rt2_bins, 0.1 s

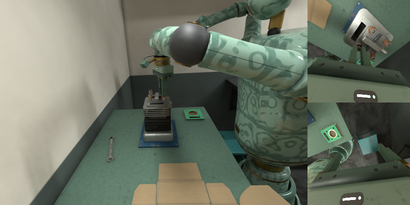R 301 -411 297, 0 0 -100, 0 -100 0, 110. L 482 14 229, 0 0 -100, 53 -85 0, 12. Base. Camera 380 678 458, 20 -90 -38, -98 -19 -6

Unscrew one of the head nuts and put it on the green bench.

0 128 128 128 128 128 128 0 128 128 128 128 129 173 255 128 128 128
